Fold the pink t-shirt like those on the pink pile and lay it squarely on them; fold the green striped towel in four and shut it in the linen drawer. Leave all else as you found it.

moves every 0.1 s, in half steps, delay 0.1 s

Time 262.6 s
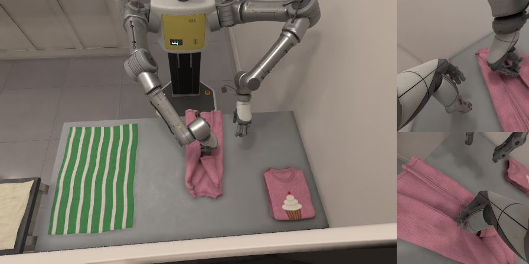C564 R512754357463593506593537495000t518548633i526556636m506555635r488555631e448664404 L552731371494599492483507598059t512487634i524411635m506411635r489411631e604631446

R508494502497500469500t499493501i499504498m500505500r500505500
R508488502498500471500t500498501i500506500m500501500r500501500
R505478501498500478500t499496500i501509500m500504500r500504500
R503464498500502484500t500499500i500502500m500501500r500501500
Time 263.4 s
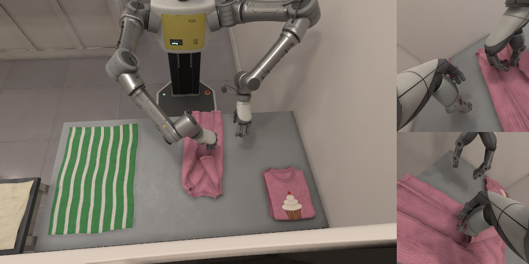C564 R515744356491600504599509491008t517538635i525563636m506562635r488563631e431662402 L552731371494599492483507598059t512487634i524411635m506411635r489411631e604631446

R485464495499508491500t499491500i500509500m500510500r500510500
Rt498490500i500511500m500511500r500511500
Rt498489499i500511499m500511500r500511500
Rt498489499i500511500m500511500r500511500
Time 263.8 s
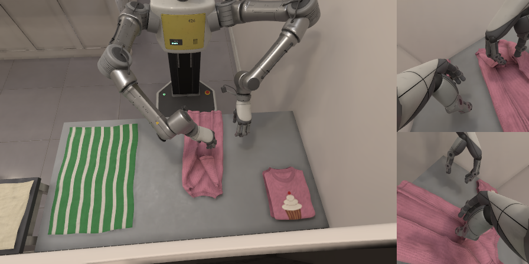C564 R513738354497600504599503486030t515528635i525574636m506574635r488575631e424659403 L552731371494599492483507598059t512487634i524411635m506411635r489411631e604631446

Rt499491499i500509500m500509500r500509500
Rt499494500
hold
R501496502501502497500
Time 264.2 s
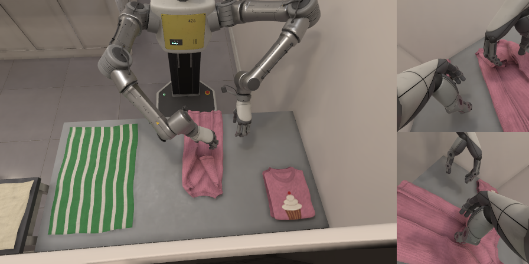C564 R513738354497600504599504486050t513518634i525584636m506585635r488585631e424659403 L552731371494599492483507598059t512487634i524411635m506411635r489411631e604631446

R513488499499506491500
R528476492497510480500e499506498
R543460483496518470500e495506499
R550446470495528461500e490506499
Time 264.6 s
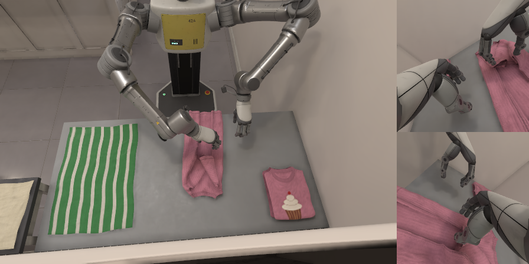C564 R518735353506600503598495481052t513517634i525584636m506585635r488585631e424659403 L552731371494599492483507598059t512487634i524411635m506411635r489411631e604631446

R548438456496538455500e486510499
R534434440496550455500e483512499
R512440427498562459500e476518498
R484454421504570467500e474516499
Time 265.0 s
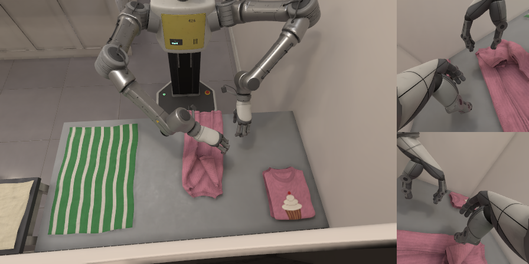C564 R528722342534594495583467455052t513517634i525584636m506585635r488585631e421659403 L552731371494599492483507598059t512487634i524411635m506411635r489411631e604631446

R453480423510574478500e474516499
R429510438518574491500e477516500
R413534457523572503500e477516500
R404556484530564515500e479514501
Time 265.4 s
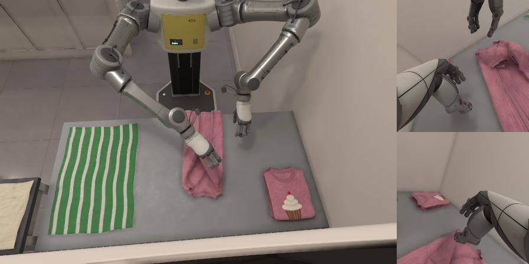C564 R518720327540590484546465418052t513517634i525584636m506585635r488585631e415660403 L552731371494599492483507598059t512487634i524411635m506411635r489411631e604631446

R403564510531556521500e484510500
R412566528533544524500e489504502
R429554537530532522500e494500501
R445540536523522519500e500498500
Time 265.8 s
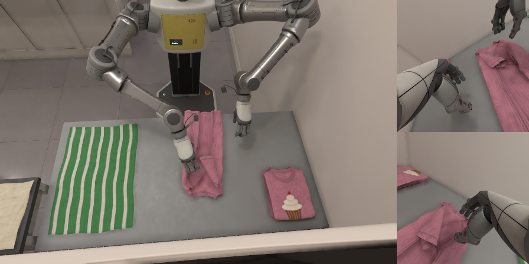C564 R500733329523597494516490402052t513517634i525584636m506585635r488585631e410662404 L552731371494599492483507598059t512487634i524411635m506411635r489411631e604631446

R465526526516514514500e502504499
R483510515
hold
R499498503501500502500
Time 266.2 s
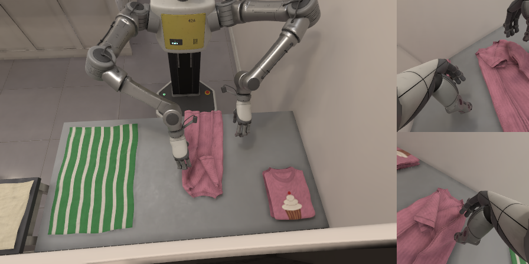C564 R493738334516599501508500400052t513517634i525584636m506585635r488585631e409662404 L552731371494599492483507598059t512487634i524411635m506411635r489411631e604631446

hold
hold
B505500500
B516500500
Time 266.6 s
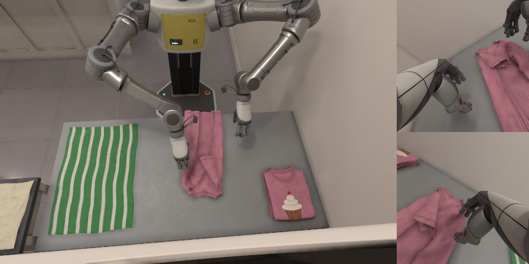C564 R493738334515599501508500400052t513517634i525584636m506585635r488585631e409662404 L552731371494599492483507598059t512487634i524411635m506411635r489411631e604631446

R497500499 B528500500
L499504494502500499500 B537500500
L500504496 B539500500
B534500500
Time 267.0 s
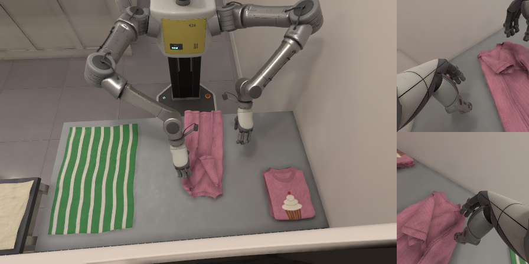C564 R494738322515599501508500400052t513517634i525584636m506585635r488585631e410662395 L553732359494600492483507598059t512487634i524411635m506411635r489411631e604631436

B524500500
hold
hold
hold
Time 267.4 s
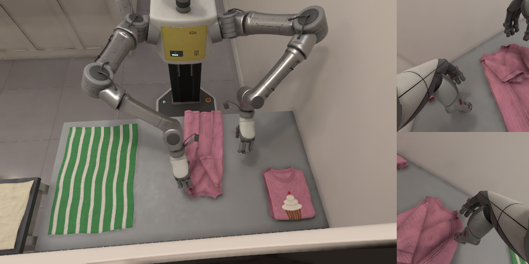C564 R494738314515599501508500400052t513517634i525584636m506585635r488585631e410661384 L553732350494600492483507598059t512487634i524411635m506411635r489411631e606631426

hold
hold
hold
hold
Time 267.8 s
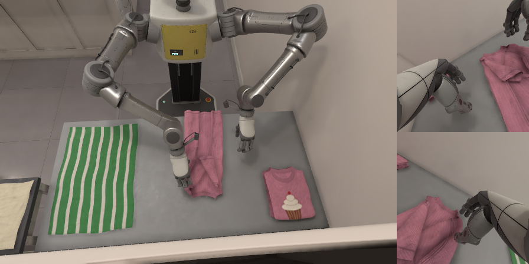C564 R494738314515599501508500400052t513517634i525584636m506585635r488585631e411662385 L553732351494600492483507598059t512487634i524411635m506411635r489411631e605631426

hold
hold
hold
hold
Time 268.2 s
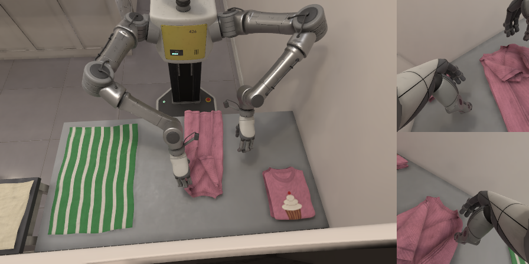C564 R494738314515599501508500400052t513517634i525584636m506585635r488585631e411662385 L553731351494600492483507598059t512487634i524411635m506411635r489411631e605631426

L494498494
L491498485501502502500t500501500i500499500m500499500r500499500
L485498476
Rt500499500i500501500m500501500 L484500470501502502500t500502500i500499500
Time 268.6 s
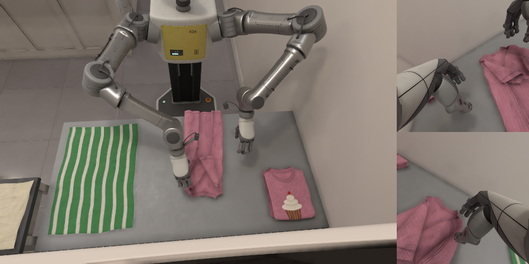C564 R494738314515599501508500400052t513517634i525584636m506585635r488585631e411662385 L552731349494600493484506599060t512487634i524411635m506411635r489410631e605631425

R498498497r500501500 L480502463502502503500r500499500
R499498491500502500500 L479504459502504503500t500502500i500498500m500498500r500498500
R500500488t500498500i500502500m500501500r500502500 L478506452502504503500
R501500486501502497500m500501500 L476506449502504503500
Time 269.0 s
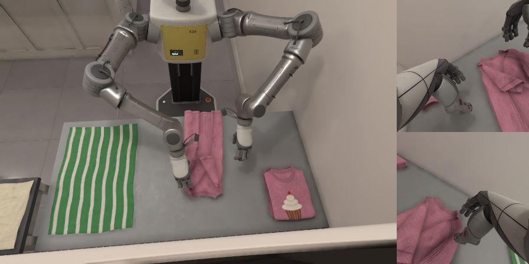C564 R495738313515599501507500400053t513516634i525585635m506586635r488586631e411662384 L548732341492600495486504599063t512489634i524409635m506409635r489409631e601633420

R500502481501504497500t500497500i500503500m500503500r500503500 L474508446502504503500t500502500i500499500m500499500r500499500
R498502478502504499500t500499500i500501500m500501500r500501500 L473510444502506503500i500498500m500498500r500498500
R501504478502504499500t499496500i500504500m500504500r500504500 L475514443501504506500t500502500r500498500e471538459
R503506477t500499500i500501500m500501500r500501500 L474516441501504506500t500502500i500498500r500498500
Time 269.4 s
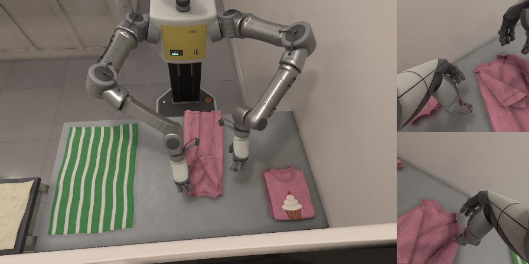C564 R495739308516599502505501400058t513514634i525588635m506588635r488589631e414663384 L543735329489599498489501599067t512490634i524408635m506407635r489407631e596638413

R503510477499502498500t499496500i500504500m500504500r500504500 L474516441500504504500t500502500i500498500m500498500r500498500
R501510478499502498500t500499500i500501500m500501500r500501500 L474518441500504504500t500502500
R502510480t499496500i500505500m500505500r500504500 L476518445500504504500t500502500i500498500m500498500r500498500
R501512483500502500500t500498500i500502500m500502500r500501500 L477520446499504503500t500502500i500498500m500498500r500498500
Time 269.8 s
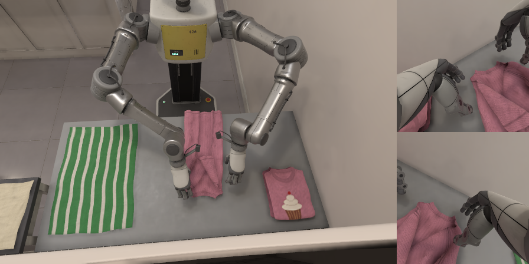C564 R495741303518598502504502400064t512511634i525591636m507591635r488592631e417666383 L538738316486599500492499600071t512493634i525405635m506405635r489405631e590647406

R502516485t499495500i500504500m500505500r500505500 L479524450499504503500t500502500
R501518486t500498500i500501500m500502500r500502500 L479526454499504503500t500502500i500498500m500498500r500498500
R503518489t499497500i500503500m500503500r500504500 L481526458
R504518491 L483524461499502503500
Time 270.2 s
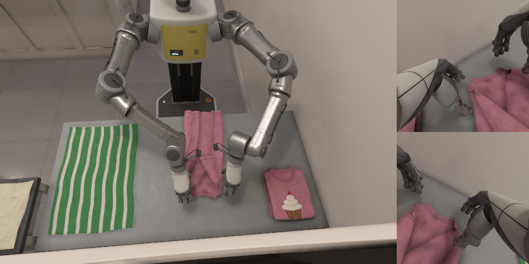C564 R496745300517598503503502400072t511507634i525595636m507595635r488596631e420670382 L534744306484599501495498600075t511495634i525403635m506403635r489402631e585658399

R502516492t500498500i500503500m500502500e522514498 L485522467499502503500t500501500
R500516496t500498500m500502500r500501500e520514497 L489520474498502501500i500499500m500499500r500499500
R502512499 L490516480498502501500
R500510500 L492512484
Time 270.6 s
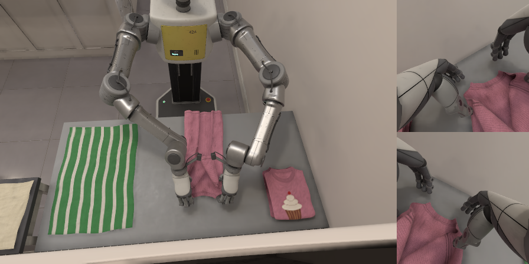C564 R497749298517598502503502400077t511505634i525598636m507598635r488598631e423672382 L531748299483599502497498600077t511495634i525402635m506402635r489402631e580668396

L495508491
R498500501
hold
hold
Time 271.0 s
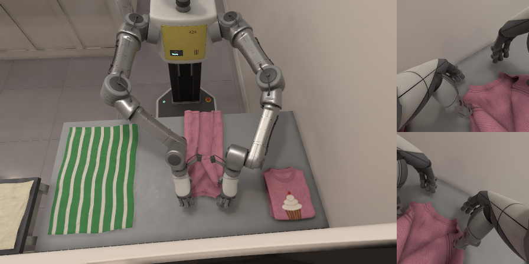C564 R497750297517598502503502400078t511504634i525598636m507598635r488598631e424673381 L530750297483598502497498600077t511496634i525402635m506402635r489401631e578672395

hold
R495512499500500496500 L492512498499500503500
R492526495500500493500 L485524495500500507500
R492534495 L489532497
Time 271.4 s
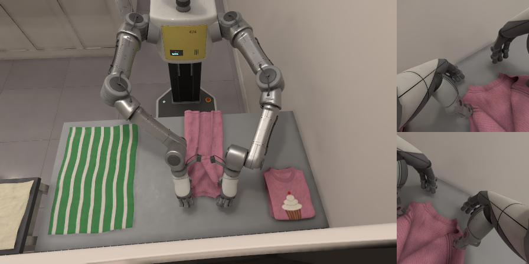C564 R497751297519598502503502400078t511504634i525598636m507598635r488598631e424674381 L529752296481598502497498600077t511496634i525402635m506402635r489401631e578673394

R497528499 L496528500
R500520504 L499520503498500501500
R500510504 L498512504
R499506505
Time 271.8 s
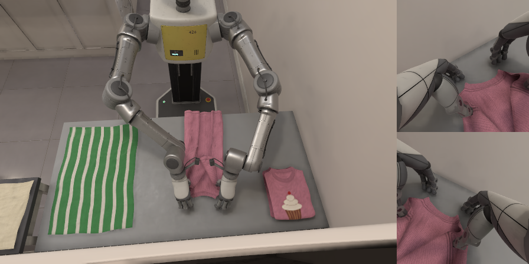C564 R496757296520598502503502400078t511504634i525598636m507598635r488598631e423679381 L528757296479598501497498600078t511496634i525402635m506402635r489401631e576678394

Ri500499500m500498500r501498500 L499502505i500502500m500502500r500501500
R499502505t501503500i500497500m500496500r501497500 L500500507i500501500m501500500r500504500
R499500510t500506500m500498500r500495500 L499500510t500494500i500504500m500502500r500506500
R500500512t501518499i499491500m500495499r500496500 L499500510t501482500i500510501m500506500r500505500
